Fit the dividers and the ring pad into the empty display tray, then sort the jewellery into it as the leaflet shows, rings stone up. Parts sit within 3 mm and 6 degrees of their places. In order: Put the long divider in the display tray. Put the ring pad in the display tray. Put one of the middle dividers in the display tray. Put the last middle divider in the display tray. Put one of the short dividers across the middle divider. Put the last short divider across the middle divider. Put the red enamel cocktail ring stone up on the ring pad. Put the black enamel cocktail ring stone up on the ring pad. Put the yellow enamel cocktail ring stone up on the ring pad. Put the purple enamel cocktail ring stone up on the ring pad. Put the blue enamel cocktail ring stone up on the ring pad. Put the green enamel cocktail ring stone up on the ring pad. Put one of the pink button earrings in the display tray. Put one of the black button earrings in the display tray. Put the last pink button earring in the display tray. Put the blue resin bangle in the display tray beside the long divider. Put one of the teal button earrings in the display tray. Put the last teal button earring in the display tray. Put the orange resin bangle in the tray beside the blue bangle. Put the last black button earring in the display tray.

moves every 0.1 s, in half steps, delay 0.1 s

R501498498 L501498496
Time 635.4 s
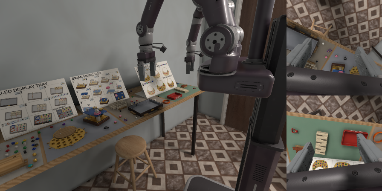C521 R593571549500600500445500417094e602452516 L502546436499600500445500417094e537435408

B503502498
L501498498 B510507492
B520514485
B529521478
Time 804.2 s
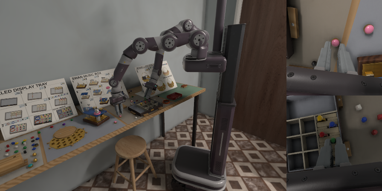C521 R498611522456583465438500578011e546498547 L449616475500600501422500438018e496507475

R502506501
R502504501
R502504501
R504504501
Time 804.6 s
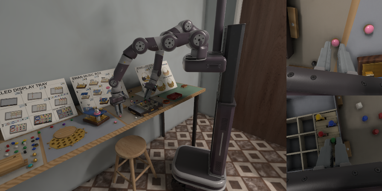C521 R497613522456583465438500578011e545499547 L449616475500600501422500438018e496507475

R504504501
hold
R502502501
hold
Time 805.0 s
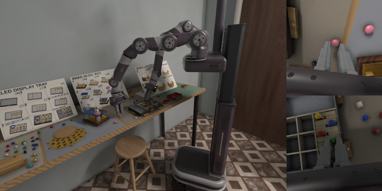C521 R497614522456583465438500578011e545500547 L449616475500600501422500438018e496507475

hold
hold
R504498501500500500510
R504498501500500500504
hold
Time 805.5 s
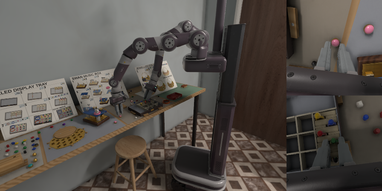C521 R498614522457583465438500578016e545500547 L449616475500600501422500438018e496507475

hold
hold
hold
hold
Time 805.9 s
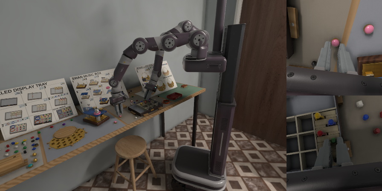C521 R498614522457583465438500578015e545500547 L449616475500600501422500438018e496507475

hold
hold
hold
L503502499
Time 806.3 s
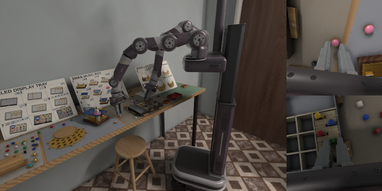C521 R498614522457583465438500578015e545500547 L449616475500600501422500438018e496507475

L504506495
L506510496497500501500
L506512496
L505512497
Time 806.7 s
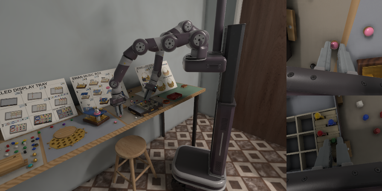C521 R498614522457583465438500578015e545500547 L449618473500600500422500438018e496509474

L503510499
hold
L502500501
L504500501500500500482
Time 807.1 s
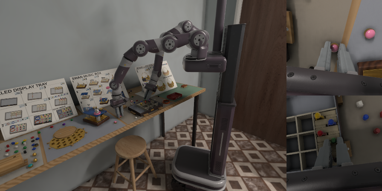C521 R498614522457583465438500578015e545500547 L449620473500600500422499438018e496511474

hold
hold
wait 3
R502492501 L504480501
R502484501 L504460501
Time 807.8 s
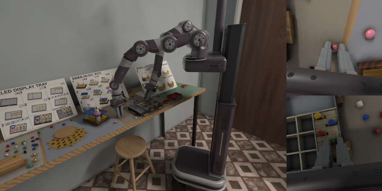C521 R498614522457583465438500578015e545500547 L450619473500600500422500438017e496509474

R504470501 L501436503
R504460501 L504424501
R502458501 L504430501
R502466501 L504448501
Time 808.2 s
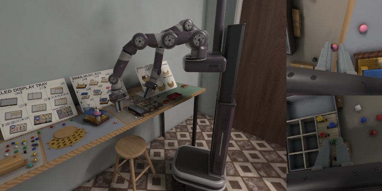C521 R497607522456583465438500578015e546493547 L450606473499600500422499438017e497496474

R502480501 L502470501
hold
hold
hold
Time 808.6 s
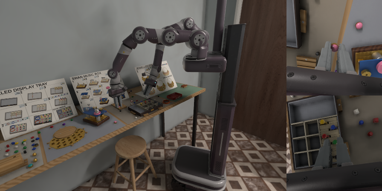C521 R498604522457583465438500578015e547491547 L450601473500600500422500438017e497493474

B501500501
B508501510
B521503525
B534506539
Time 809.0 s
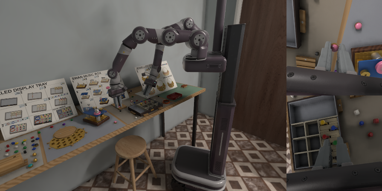C521 R496604520457583464436500577015e541491546 L449601471499600499423499436017e494493472

R491504501501500498500 B542508547
B542507547
R500500500 B534506540
B522504526
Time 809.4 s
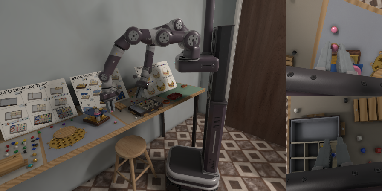C521 R477605509463584459427501568015e521491540 L437602453501600500432500427017e484493460

hold
hold
R508494502
hold
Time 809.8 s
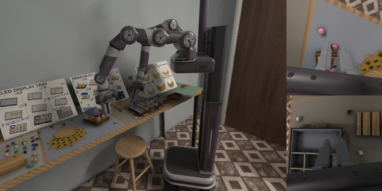C521 R476604506464583458424500566015e519490539 L438601449500600500434499425017e483492459

L493504502
hold
hold
hold
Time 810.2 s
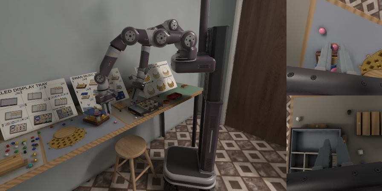C521 R474604506464583458425500566015e518491539 L436602449500600500434500425017e483493459

hold
hold
R511484516505492504511 L518500516500502500500
R522466535511484506500 L536502531
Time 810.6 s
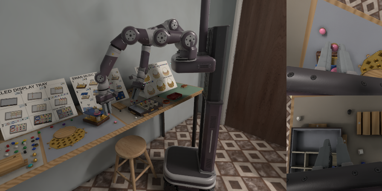C521 R475604506464583458424500565015e519489540 L437601449500600500434500425017e483492459

R536448556514474509500 L558502547500504500500
R547436568518466510500 L573502560500506500500
R549428575522462511500 L579502566500508500500
R548428579524462510500 L581504567501508498500
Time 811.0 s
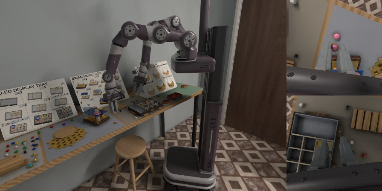C521 R483592518466586461413487547026e525474549 L449603460499600499431499427017e484484466

R548432579522462509500 L580504564501506498500
R547432581522460509500 L578506564501506498500
R544432584522458509500 L577506565500508500500
R541432585521458507500 L579504566500508500500
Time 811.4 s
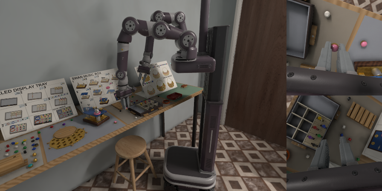C521 R492577535469589465405474517026e534458560 L466604474500600499428499431017e485480477

R538436588521458507500 L579504566501506498500
R538438590521458507500 L580506564501506498500
R535440593521458507500 L579508562500508500500
R531444597522458505500 L576510558500508500500
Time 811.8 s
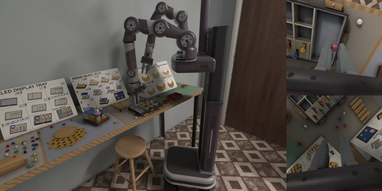C521 R500563554474592470407468483026e543444570 L483606489500600500424500435017e488479491

R529448598520456504500 L560516547
R526454599518458504500 L542524533500504500500
R525458603520458504500 L523528518
R526462606520458504500 L508524507
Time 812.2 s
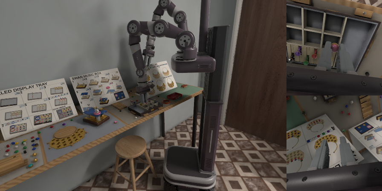C521 R505551575478594474419467451026e551436579 L494610499500600499422499438017e490485501

R526468607518460502500 L503514499
R525474609516462501500
R526480612516460501500
R526486612516460501500
